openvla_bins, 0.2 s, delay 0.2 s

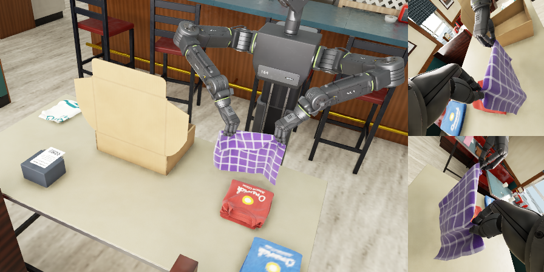R 106 -12 1439, -10 83 56, 64 48 -60, 0, tips 12 35 105, 18 43 106, 3 42 105, -10 38 102, -24 40 92. L 289 10 1358, -10 82 56, 97 -5 25, 0, tips 13 -31 105, 17 -41 105, 2 -41 105, -10 -38 102, -23 -40 92. Base. Camera 1031, 9 -81 -58

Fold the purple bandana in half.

132 131 142 123 129 129 0 128 128 128 128 128 128 128 128 128 128 128 128 128 128 128 131 132 142 124 124 126 0 128 128 128 128 128 128 128 128 128 128 128 128 128 128 128 128 128 128
